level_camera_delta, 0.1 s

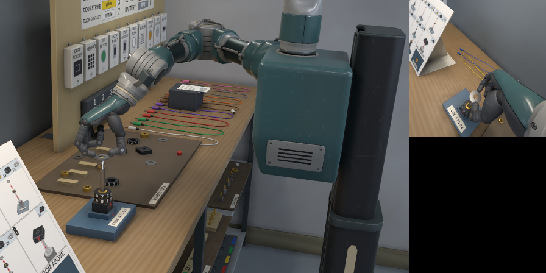R -196 449 1132, 6 96 -26, -96 -2 -27, 16, tips 17 22 107, 18 62 109, 7 44 67, -10 41 60, -22 41 54. Base. Camera 605, 2 32 95, 100 -6 0

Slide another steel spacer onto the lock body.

R501509503500500500497t500502499i501497498m500500500r500501499l500500500 B500500500
